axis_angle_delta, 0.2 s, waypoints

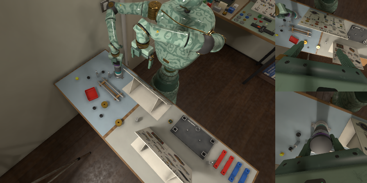R 401 -319 937, 0 0 -100, -47 88 0, 59. L 476 -2 1293, 0 0 -100, 0 100 0, 110. Base. Camera 923 337 1941, -38 -30 -87, -65 76 2

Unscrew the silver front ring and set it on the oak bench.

right position: -0.1 -0.1 0.0; rotation: 0.02 0.01 1.00 27.8; gripper: 4.9
left position: 0.0 0.0 0.0
base: 0.0 0.0 0.0
